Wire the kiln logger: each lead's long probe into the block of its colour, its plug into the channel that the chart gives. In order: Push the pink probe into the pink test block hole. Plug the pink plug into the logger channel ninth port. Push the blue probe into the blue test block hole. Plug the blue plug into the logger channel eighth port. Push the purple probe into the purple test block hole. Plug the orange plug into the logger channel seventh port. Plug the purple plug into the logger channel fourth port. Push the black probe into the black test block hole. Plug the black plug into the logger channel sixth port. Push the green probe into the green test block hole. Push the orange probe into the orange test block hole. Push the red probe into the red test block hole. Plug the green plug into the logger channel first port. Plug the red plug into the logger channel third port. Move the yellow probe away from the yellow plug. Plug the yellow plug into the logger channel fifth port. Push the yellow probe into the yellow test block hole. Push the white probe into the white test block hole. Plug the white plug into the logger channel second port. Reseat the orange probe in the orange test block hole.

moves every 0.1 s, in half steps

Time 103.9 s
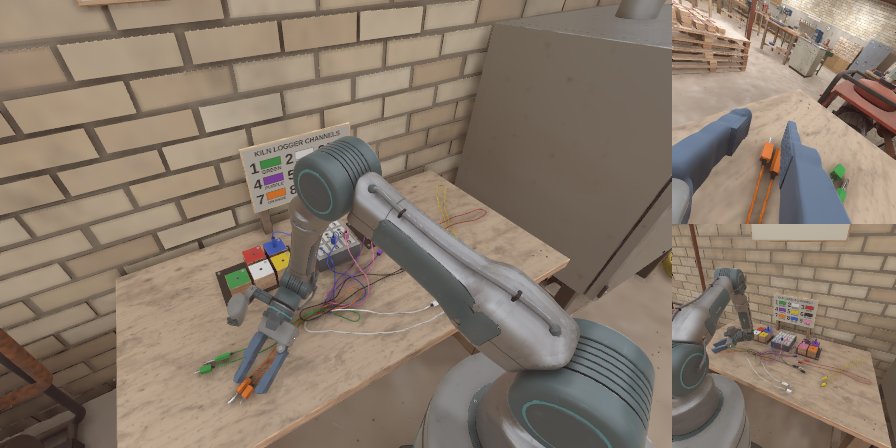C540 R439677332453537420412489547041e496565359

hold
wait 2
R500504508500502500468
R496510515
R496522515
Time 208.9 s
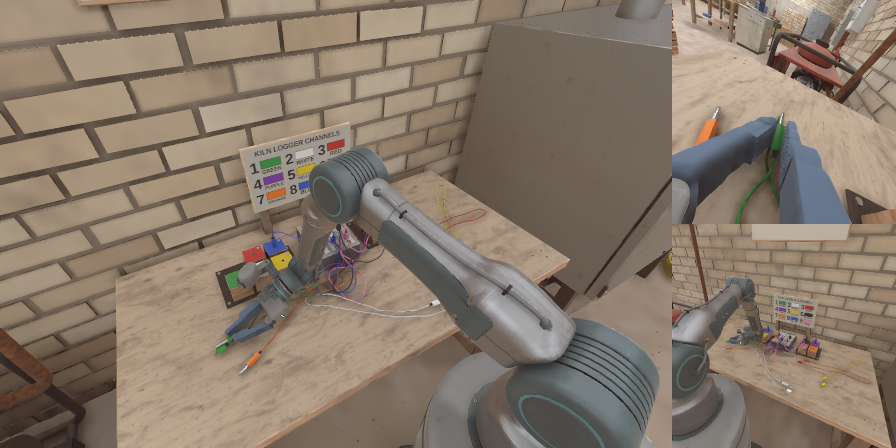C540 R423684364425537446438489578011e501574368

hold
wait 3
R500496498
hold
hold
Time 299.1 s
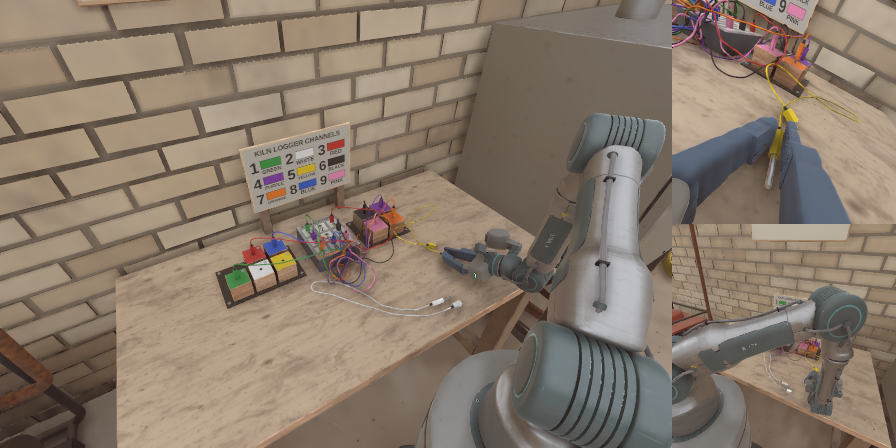C540 R579684437438537569571489570010e613566380

R525494483500458500500
R527496485500456500500
R528496485500456500500
R529498487500456500500
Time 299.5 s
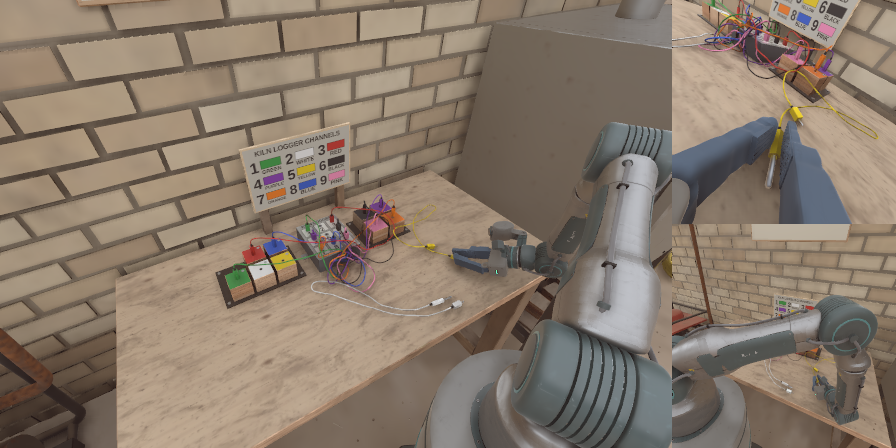C540 R584684434420537547546489588010e620570377

R532500490500458500500
R536502494500458500500
R541502496502462501500
R541504499502466501500
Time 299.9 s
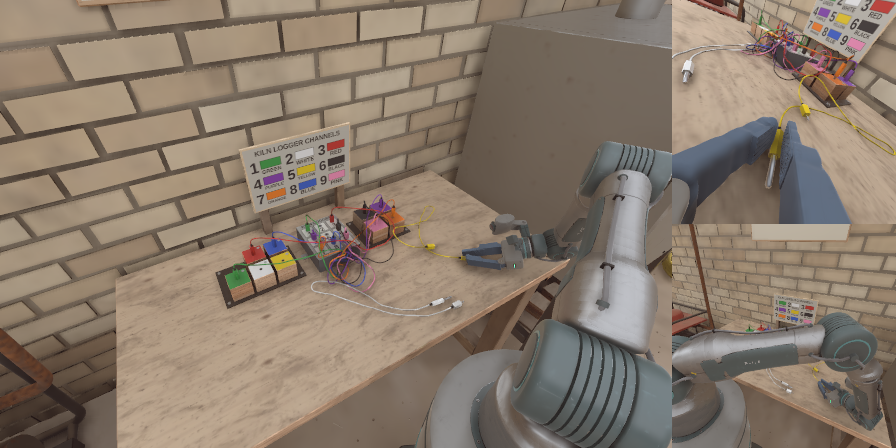C540 R593685433409537518515489598010e623579378

R543506504500474500500
R542508507500480500500
R535506507501488498500
R525504505501494498500
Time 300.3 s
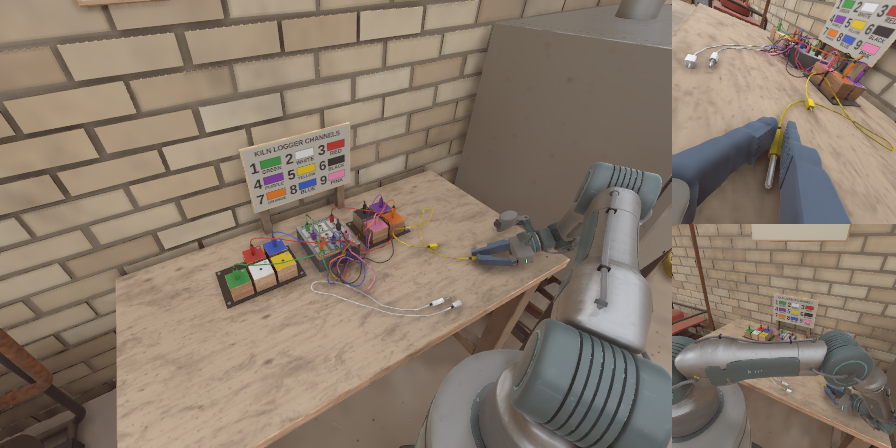C540 R601687434407537507503489599010e625590379

R516502503
hold
R503498500
R501496498500500500512
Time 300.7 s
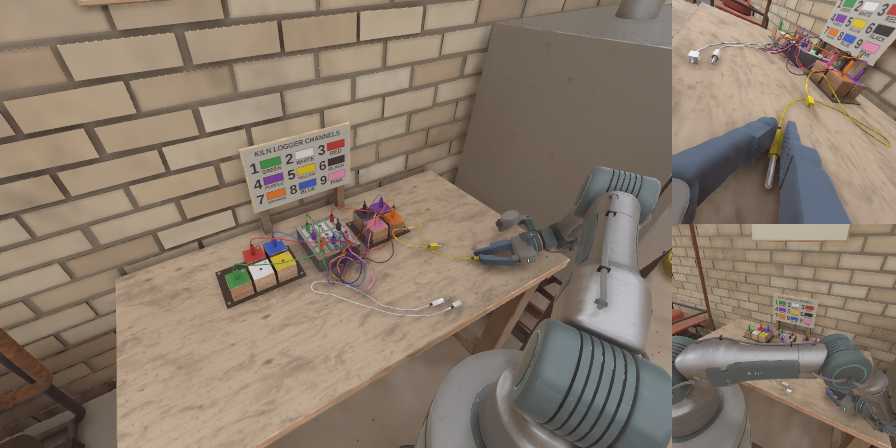C540 R603687435408538506502489599010e626592379

hold
R500496497
hold
R498494499
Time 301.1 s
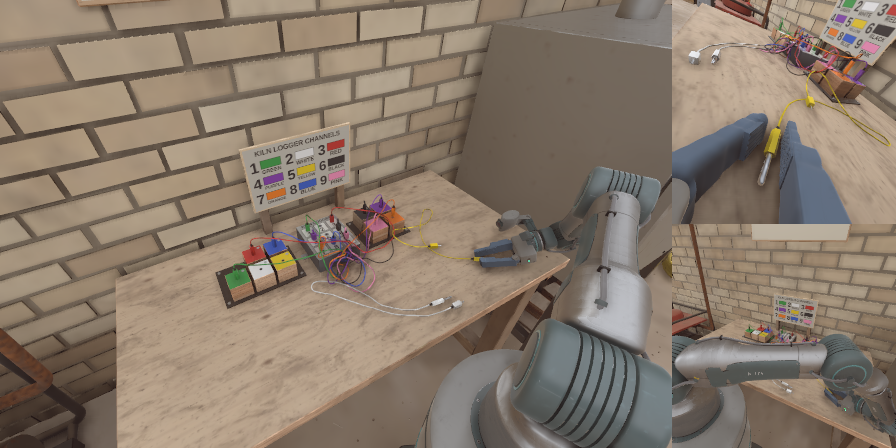C540 R603687435408538506502489599022e626592379

R498488499
R498478499500500500510
R498466496
R498458496502500501509
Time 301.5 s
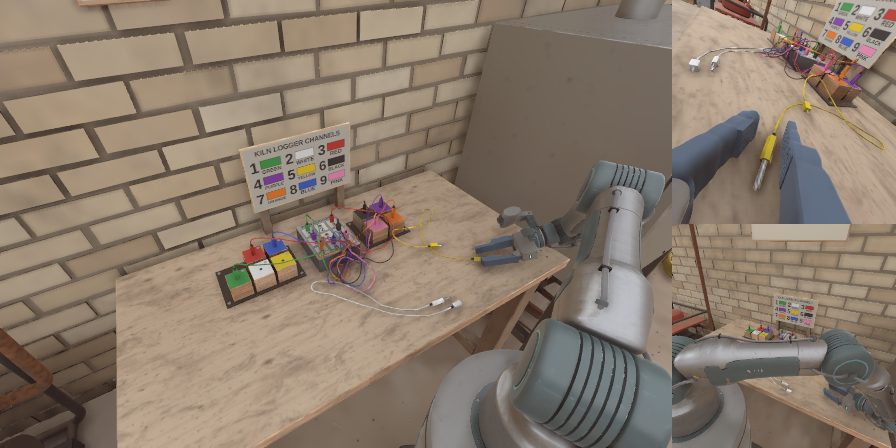C540 R603682435408538506502489599036e626589379

R500454497
R500458497
R500472497
hold
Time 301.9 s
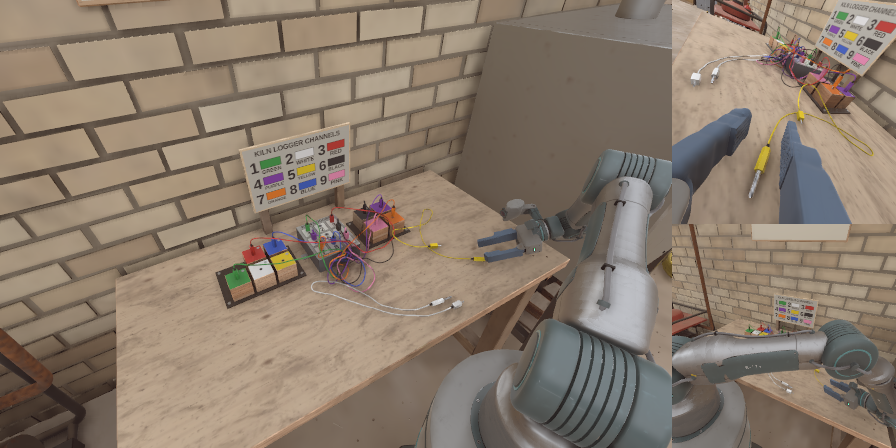C540 R603676435407537506502489599041e625583378

hold
hold
hold
R498492496
R498486496
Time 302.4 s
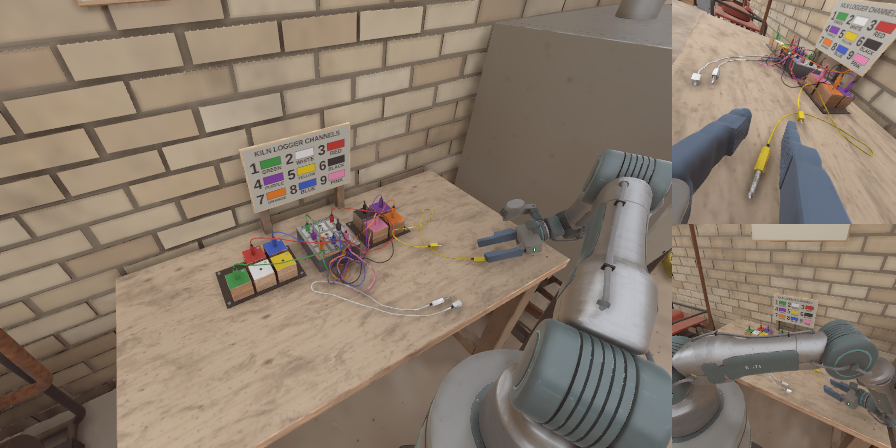C540 R603676435407537506502489599041e625582378

R497476497501498499500
R496468499501496496500
R493464499505490491500
R490466499509482487500
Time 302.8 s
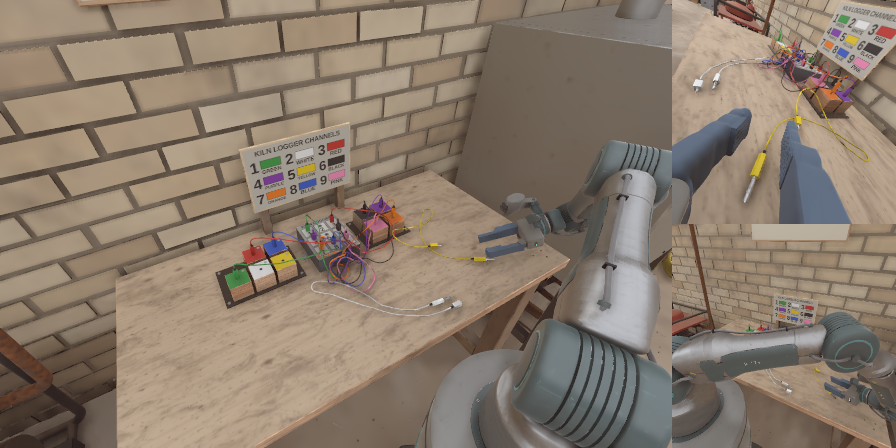C540 R603671435408539505500488599041e624577377

R489474498510476482500
R489480497511472480500
R490484496512470479500
R490486496514466477500
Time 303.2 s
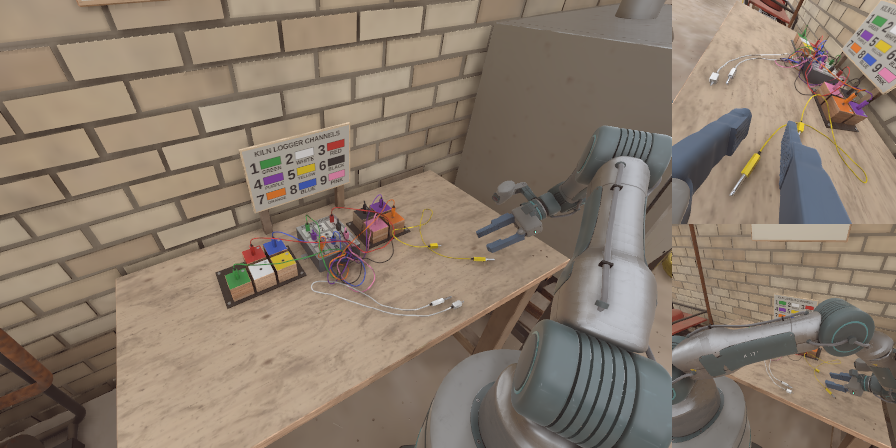C540 R600666436415552491478481596041e618571379

R489488497516464476500
R487488498515460475500
R487488498513458476500
R487488500512456476500
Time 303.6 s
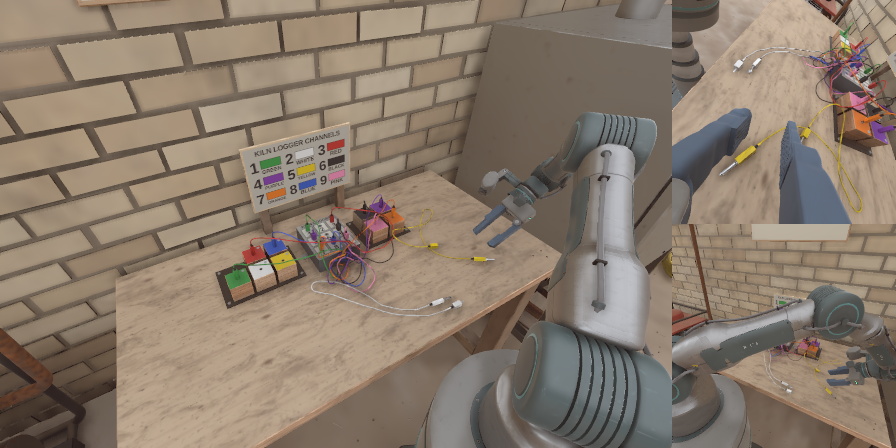C540 R598665436430567475449478583041e609565382

R486490500511452475500
R486492500511450473500
R486494499511448475500
R486494498508448476500
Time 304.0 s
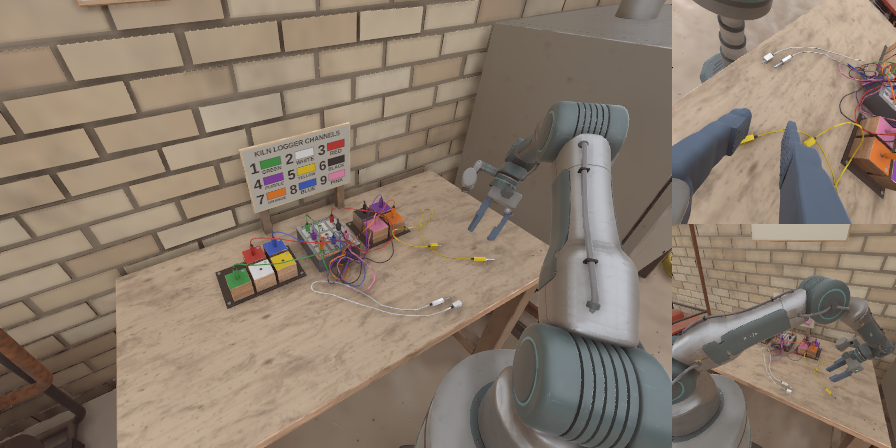C540 R595663436455580461420484558041e598561385

R485496500506448475500
R486496503506448476500
R486496503503446478500
R488498501501446479500
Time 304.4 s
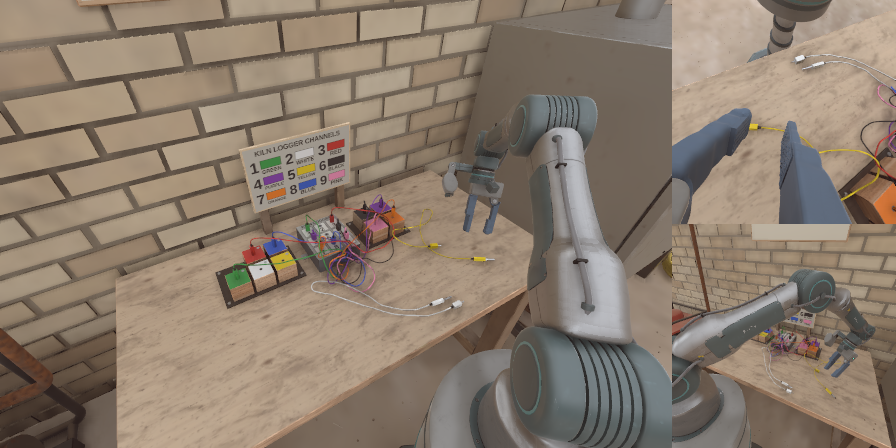C540 R593663437486587452403497524041e585559387

R486498503500446480500
R486498502497446480500
R486498503494446480500
R486500504494446480500
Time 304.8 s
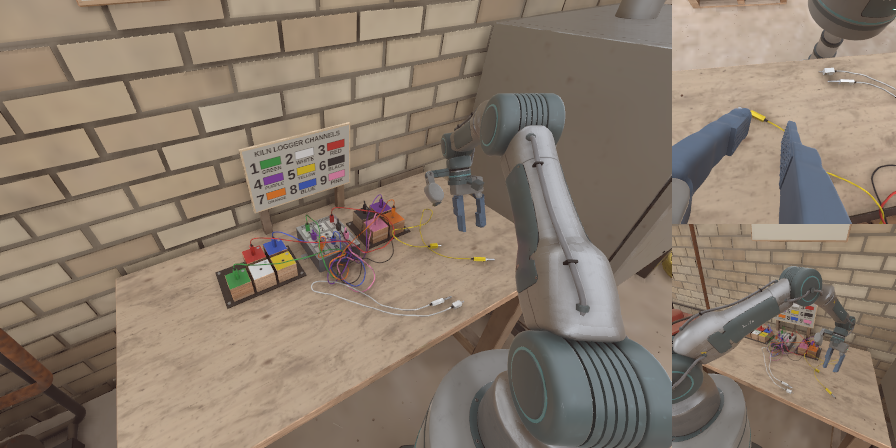C540 R590663439517586451402511485041e573559388

R488502505493446480500
R487500505490446481500
R487502506487446479500
R486502507486446480500
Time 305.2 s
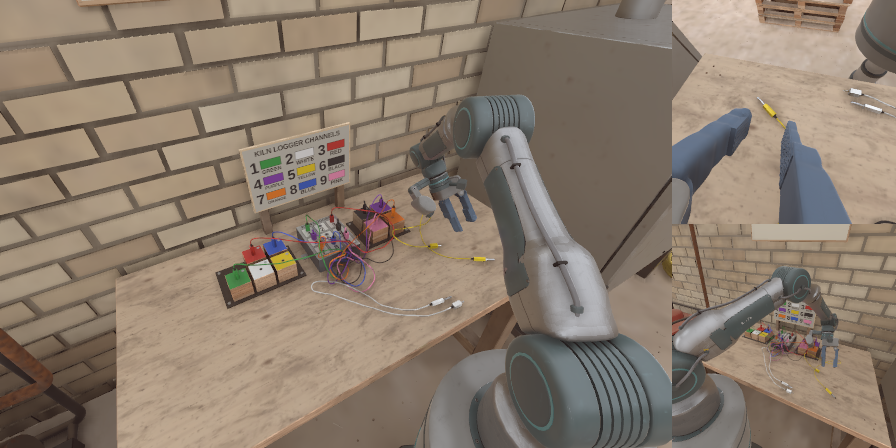C540 R587664440547578458417521448041e562560389

R486502506485446481500
R485502505484448481500
R485504508483448481500
R483506509481450480500
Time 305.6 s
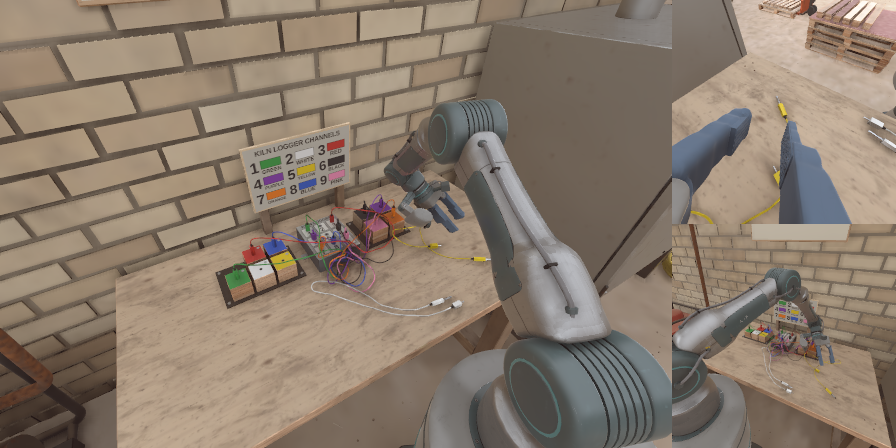C540 R584665442570566472446523419041e551561388

R483508508479450481500
R484508508478450480500
R485510508477450481500
R484510509476452481500
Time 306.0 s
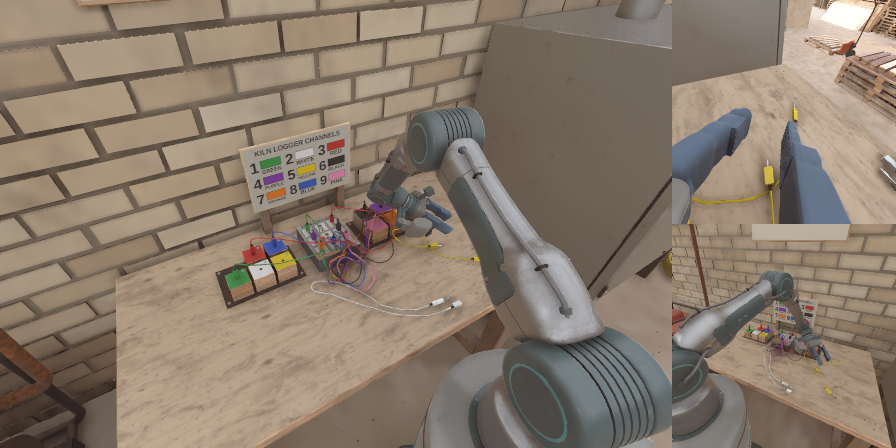C540 R581668445585552491482513403041e543564387

R484512508475454480500
R485514506477458482500
R487518505478462484500
R488518505481468486500
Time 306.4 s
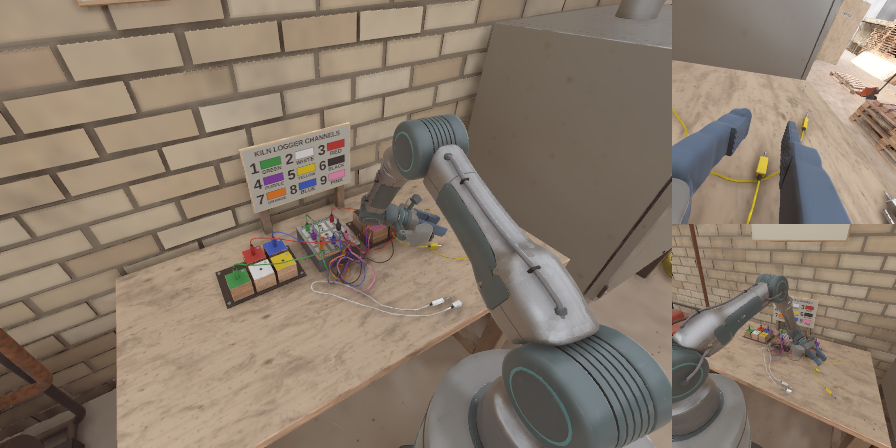C540 R578671447591541510513496401041e537567387

R490524502487480490500
R493528502494490495500
R496520501
R497510499
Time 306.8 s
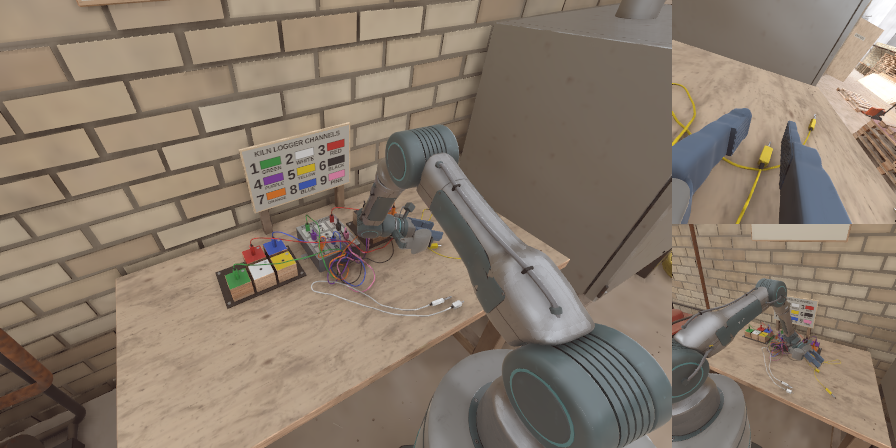C540 R576677448591537517522489403041e534573388

hold
R499498496500500500500
hold
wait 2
R501504497500496500481
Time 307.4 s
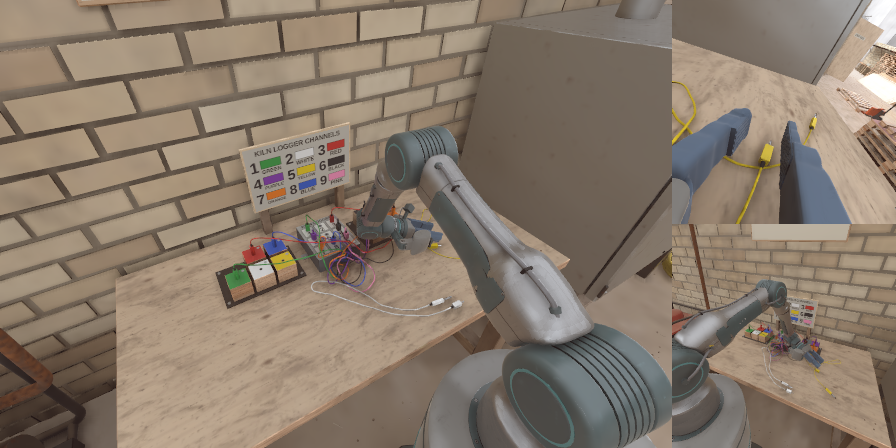C540 R576677448591537517522489403041e534573388

R502514496500494500500
R502524496500494500500
R501530497500494500500
R501532497
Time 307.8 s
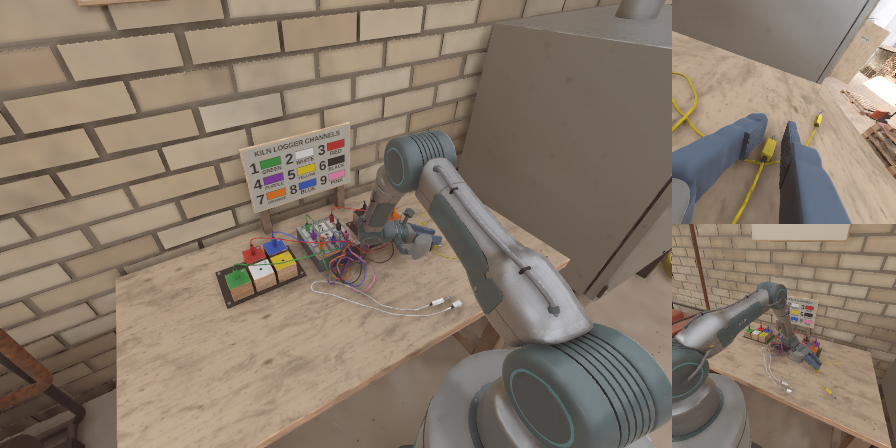C540 R577682448591537520526489404022e534576389

R501528497
R501518497
R500510496500500500493
R499504498
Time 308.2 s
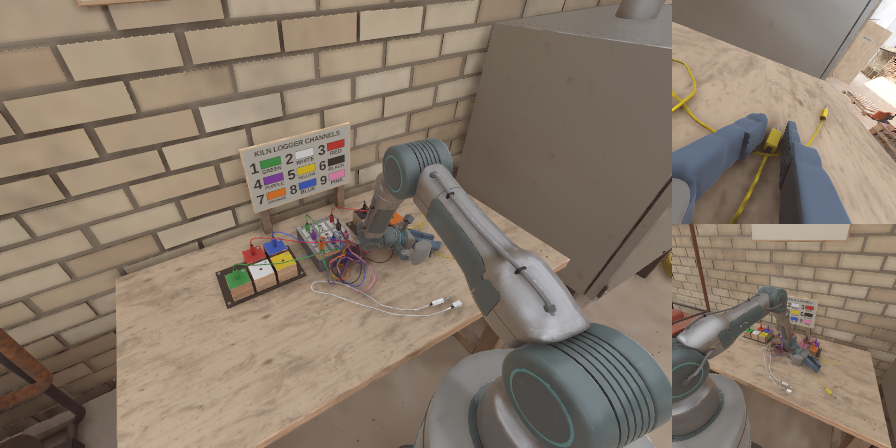C540 R577687448591537521527489404022e534580390

R499504498
hold
hold
R500502496500500500485
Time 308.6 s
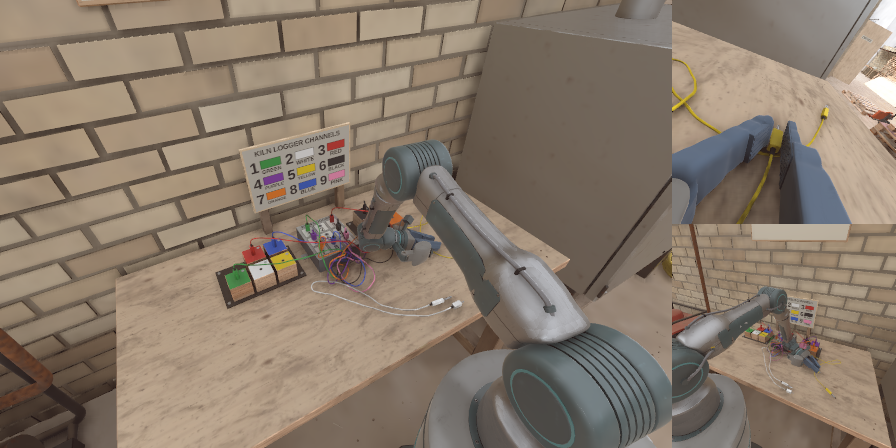C540 R577687448591537521527489404015e534581390

hold
hold
R500500496
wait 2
R500496496
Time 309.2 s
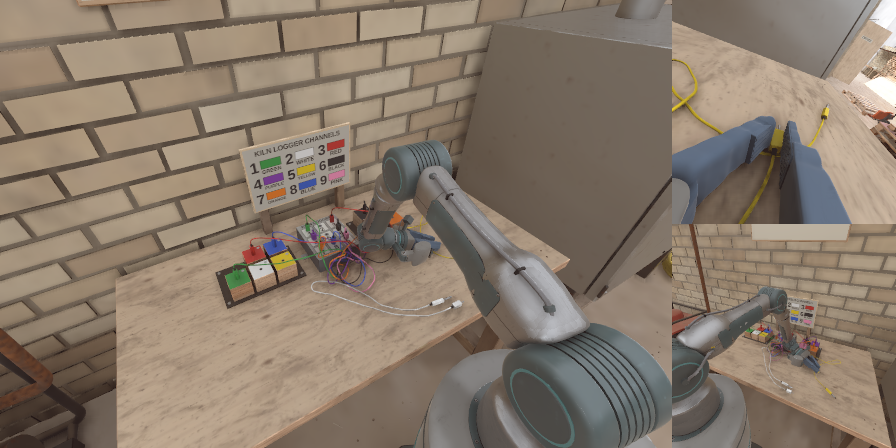C540 R577687448591537521527489404013e533581390

R498490497
R494478497
R488468495499500503500
R474456494498504508500
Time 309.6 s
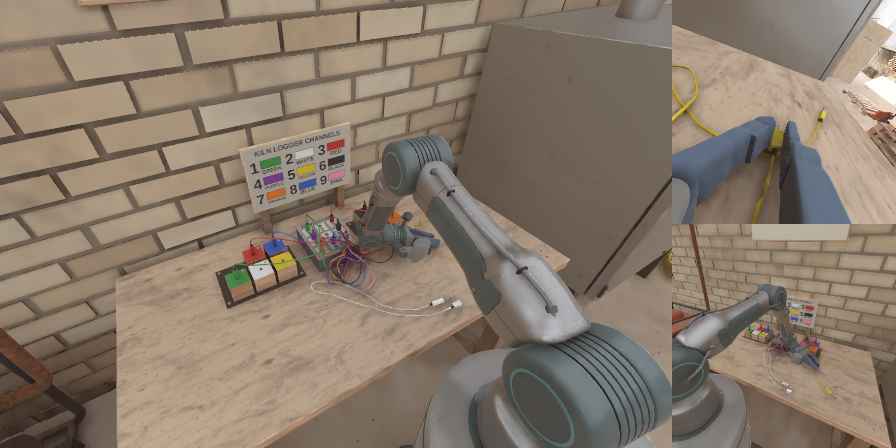C540 R575683447590538521527489404013e533577389

R460448491495510515500
R443442491493516525500
R431442488489518530500
R420442487488518537500
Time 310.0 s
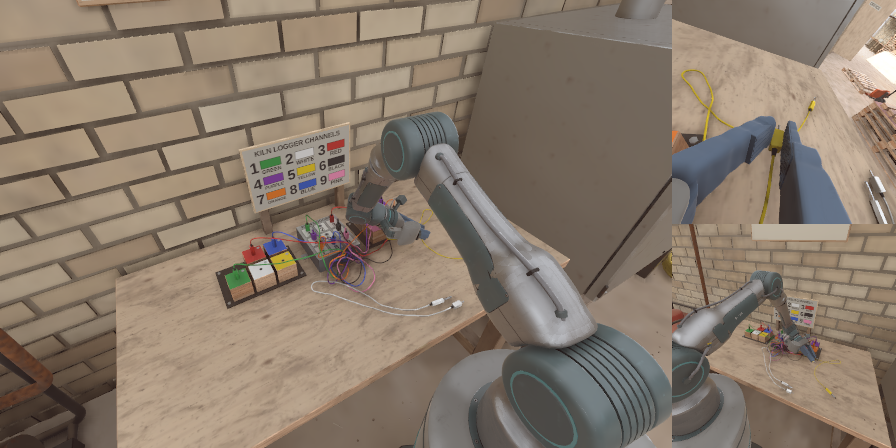C540 R563672446583554509519487403013e532565384

R412446488487516542500
R410450489485514547500
R410456491484512548500
R409458492485508550500
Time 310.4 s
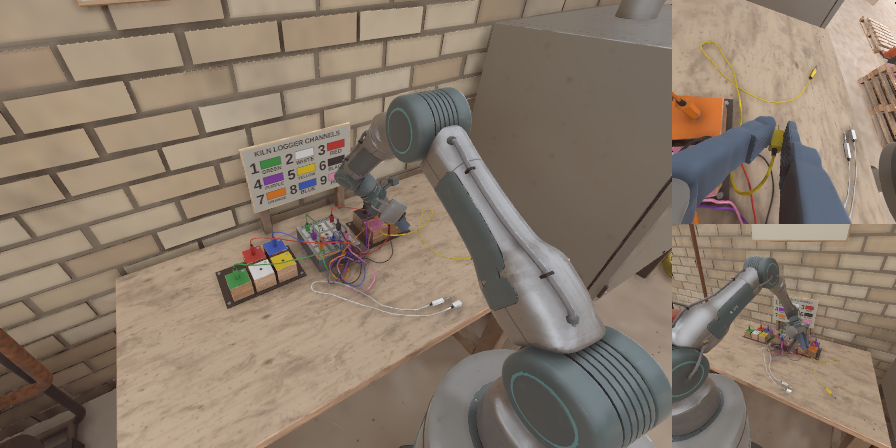C540 R544663444562578495515482403013e532553379

R407460493486506553500
R405462494486502555500
R406466494488500555500
R403468496489498553500
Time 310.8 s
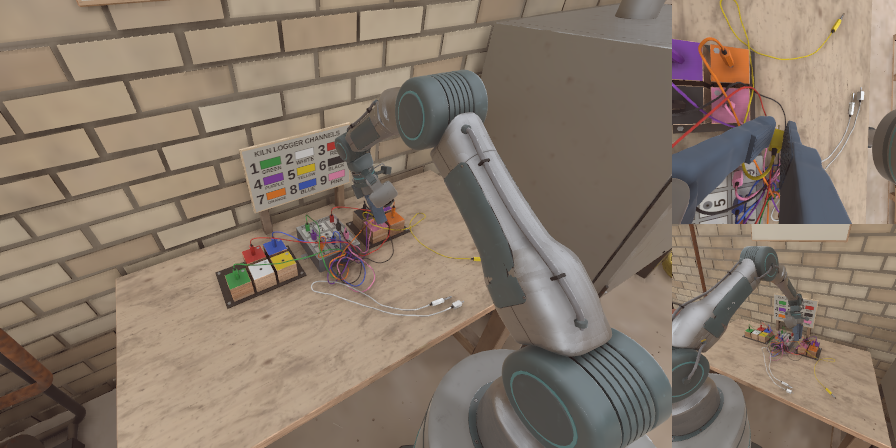C540 R525656444530595487522480404013e535546375

R403470499491498554500
R399474502490496556500
R401478505492496557500
R404484508495494556500
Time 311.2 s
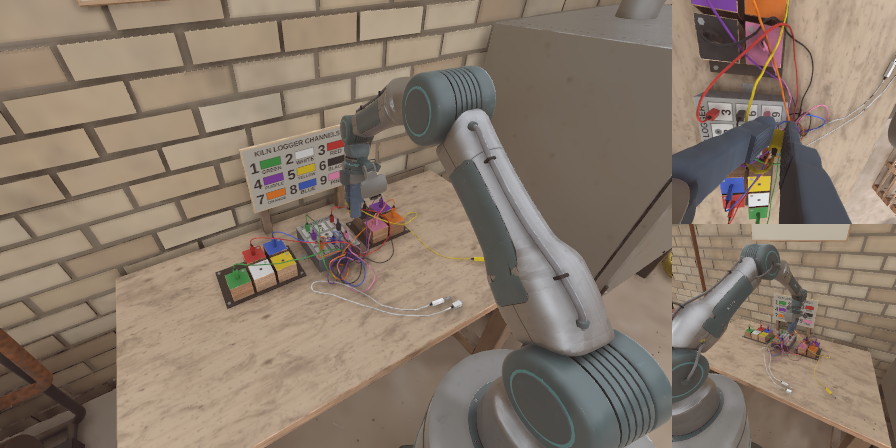C540 R504651445493598482531485406013e538545375

R409494509498494552500
R418506514498496544500
R430518520500496534500
R451522519501498520500
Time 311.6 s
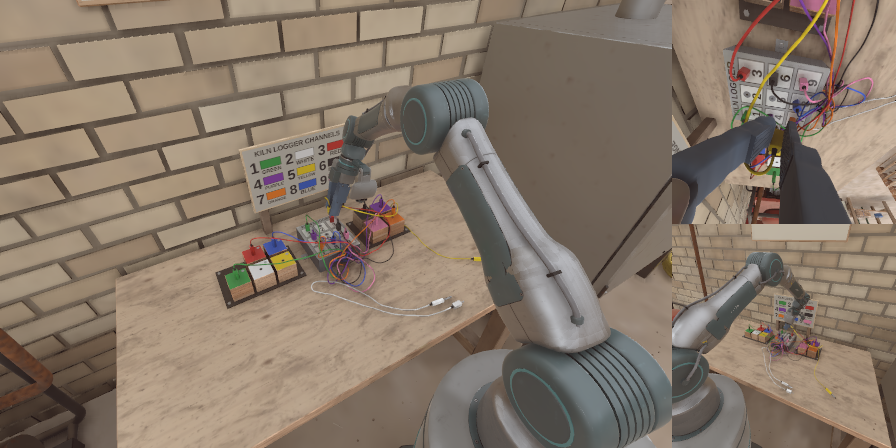C540 R488653448468593480538494408013e538550379

R472524517501500509500
R488516508
R497510503
R498502499502500501500
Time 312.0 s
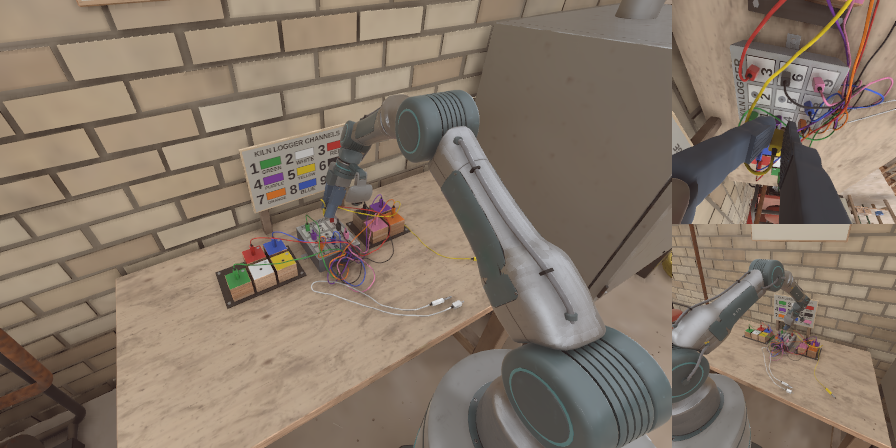C540 R486656451466592480538495408012e537555381

hold
hold
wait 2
R501508498
R501522498502500501500
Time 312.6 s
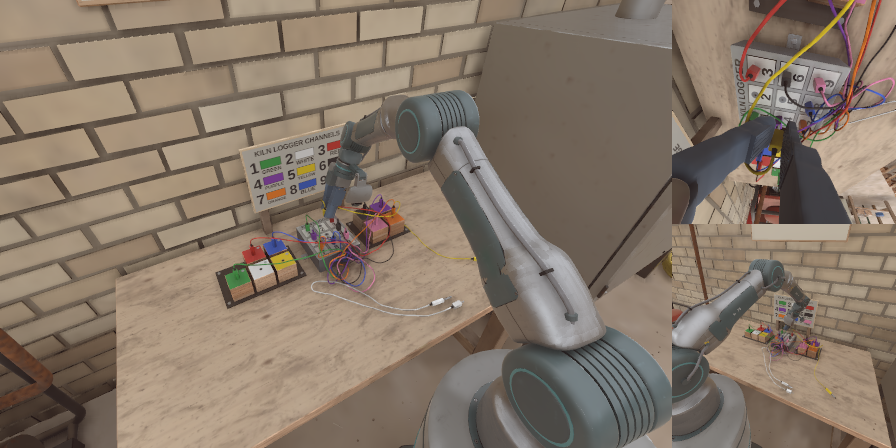C540 R486657451466592481538495408012e537555382

R499536497
R499540497
R501542498
R501538498
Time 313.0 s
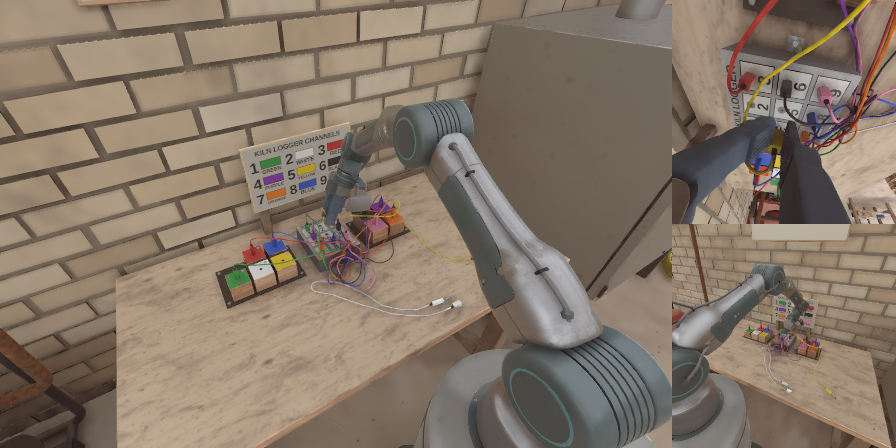C540 R486664451465592481538496408012e536560383

R502532496
R499524497
R499518497
R499514497
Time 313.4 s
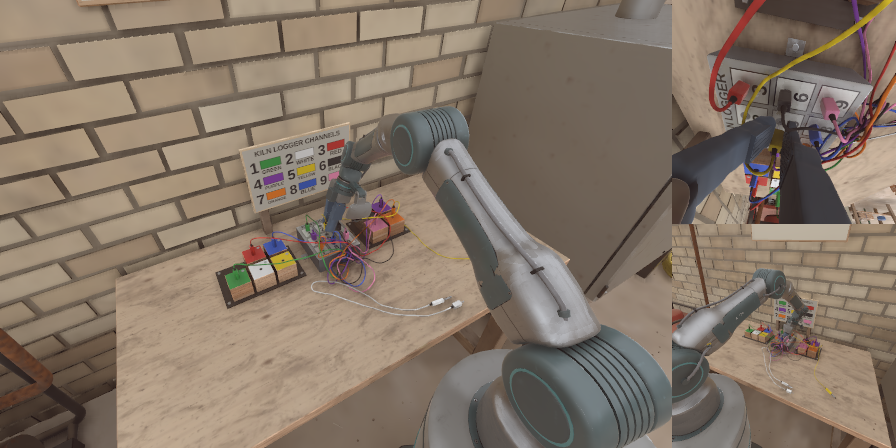C540 R486671451465592481538496408012e536563385

R502512496
R502510496
R501506498
hold
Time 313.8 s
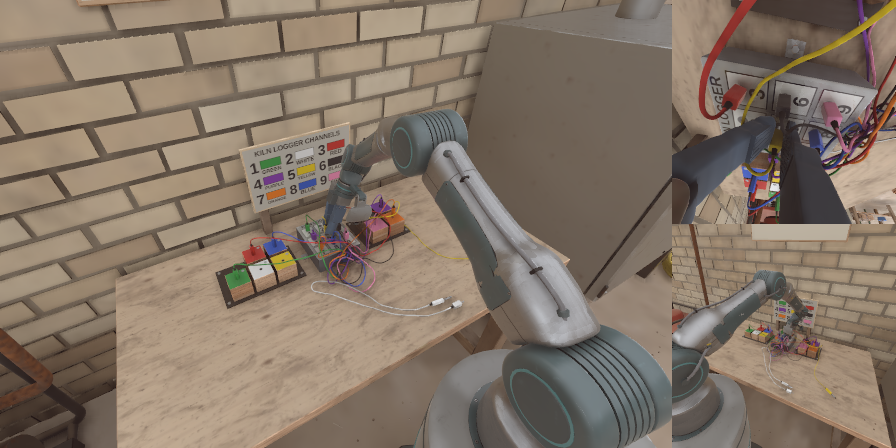C540 R486673451465592482538496408012e536564385

hold
R503506499505500483500
R505508498513498464500
R507508499518498456500
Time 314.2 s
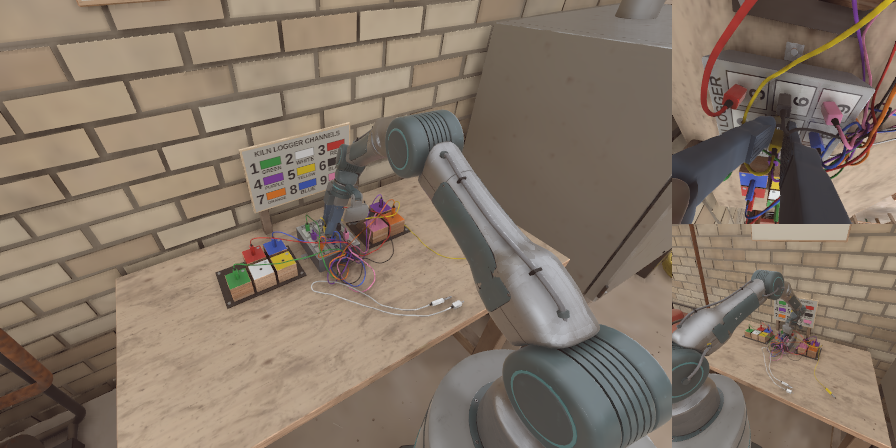C540 R486674451475596484538495408012e532564384

R511508500518498458500
R510516498511500474500
R509524495503500488500
R507530494
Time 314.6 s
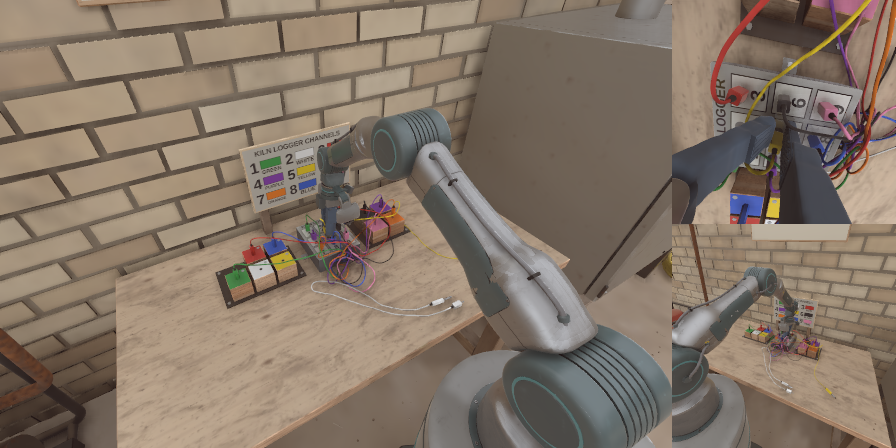C540 R487674451493599493538497408013e527562381

R508534492
hold
hold
R503512493
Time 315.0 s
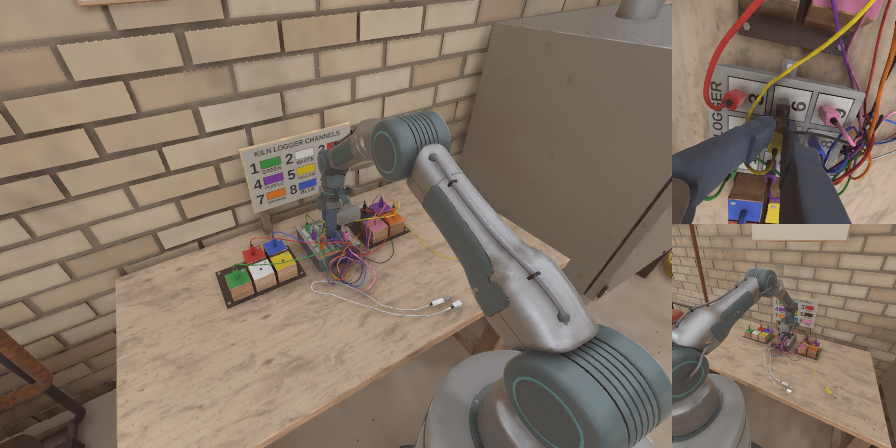C540 R487676451493600493538496407012e527563381

R502502496497500497510
R502500496497500497506
hold
hold
